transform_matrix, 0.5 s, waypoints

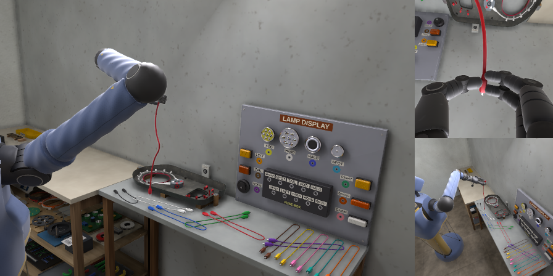R 446 -715 510, 57 -63 -53, 74 67 0, 4, tips 0 -15 159, 15 11 161, -15 13 161. Base. Camera -1272 -596 832, 94 -19 -28, -19 -98 4
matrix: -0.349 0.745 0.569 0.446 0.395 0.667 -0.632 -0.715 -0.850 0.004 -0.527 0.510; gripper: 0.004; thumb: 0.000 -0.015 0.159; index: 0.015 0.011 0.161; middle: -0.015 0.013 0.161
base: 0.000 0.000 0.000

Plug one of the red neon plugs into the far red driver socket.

matrix: -0.349 0.745 0.568 0.446 0.395 0.667 -0.632 -0.715 -0.850 0.004 -0.527 0.510; gripper: 0.000; thumb: 0.000 0.004 0.147; index: 0.015 -0.005 0.151; middle: -0.015 -0.003 0.151
